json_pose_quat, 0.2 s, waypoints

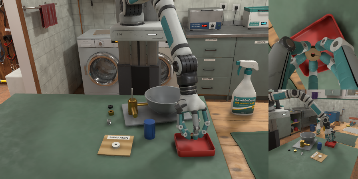R 715 368 59, 30 17 -94, -91 -24 -33, 25, tips 0 -20 146, 19 -6 146, 12 16 146, -13 17 146, -20 -7 146. Base. Camera 1451 334 568, -89 -21 -41, -22 98 -4
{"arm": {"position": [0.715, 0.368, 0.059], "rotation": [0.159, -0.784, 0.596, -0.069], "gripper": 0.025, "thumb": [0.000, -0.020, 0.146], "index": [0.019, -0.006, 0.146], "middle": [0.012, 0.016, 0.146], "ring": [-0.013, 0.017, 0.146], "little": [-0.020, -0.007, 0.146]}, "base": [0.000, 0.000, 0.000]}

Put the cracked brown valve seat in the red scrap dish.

{"arm": {"position": [0.716, 0.369, 0.048], "gripper": 0.010, "thumb": [0.000, -0.014, 0.143], "index": [0.012, -0.005, 0.143], "middle": [0.008, 0.011, 0.144], "ring": [-0.009, 0.011, 0.143], "little": [-0.012, -0.004, 0.143]}}
